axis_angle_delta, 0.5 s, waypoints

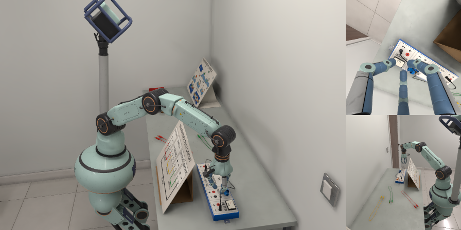R 440 -463 162, -2 1 -100, -4 100 1, 26, tips 0 -27 147, 16 9 148, -15 8 147. Base. Camera 150 -1453 1054, 9 88 -47, 99 -13 -4

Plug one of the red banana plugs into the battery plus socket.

position: -2.1 6.8 9.5; rotation: -0.06 0.04 -1.00 18.2; gripper: 3.3; thumb: 0.0 -1.2 0.1; index: -0.1 0.0 0.0; middle: 0.0 0.0 0.0
base: 0.0 0.1 0.0
